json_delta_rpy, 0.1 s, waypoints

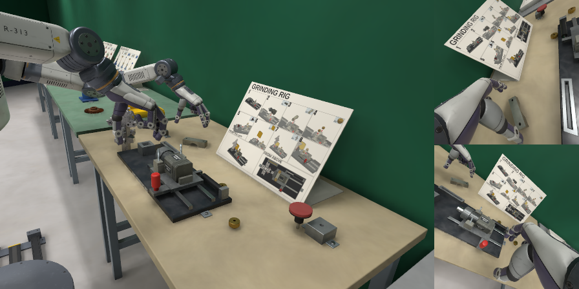R 501 -328 212, 0 0 -100, 98 17 0, 71, tips 15 4 124, 23 90 126, 6 90 125, -10 41 66, -22 39 59. L 725 71 102, -1 0 -100, -83 56 0, 96, tips 15 12 123, 23 -106 124, 6 -106 125, -10 -40 66, -21 -39 59. Base. Camera 458 -997 466, 31 87 -38, 95 -32 4

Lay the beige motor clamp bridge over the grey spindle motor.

{"right": {"position": {"x": 0.1, "y": -0.5, "z": -0.7}, "rotation": {"roll": 0.2, "pitch": 0.1, "yaw": -0.1}, "thumb": {"thumb_x": 0.0, "thumb_y": 0.2, "thumb_z": 0.0}, "index": {"index_x": 0.0, "index_y": -0.2, "index_z": 0.0}, "middle": {"middle_x": 0.0, "middle_y": -0.2, "middle_z": 0.0}, "ring": {"ring_x": 0.0, "ring_y": 0.0, "ring_z": -0.4}, "little": {"little_x": 0.2, "little_y": 0.0, "little_z": 0.1}}, "left": {"position": {"x": 17.3, "y": 9.4, "z": -40.3}, "rotation": {"roll": 0.0, "pitch": 0.0, "yaw": -4.0}, "thumb": {"thumb_x": 0.0, "thumb_y": -0.3, "thumb_z": 0.1}, "index": {"index_x": -0.6, "index_y": -0.1, "index_z": 0.0}, "ring": {"ring_x": -0.1, "ring_y": -0.1, "ring_z": 0.0}, "little": {"little_x": 0.8, "little_y": 0.6, "little_z": 0.1}}}
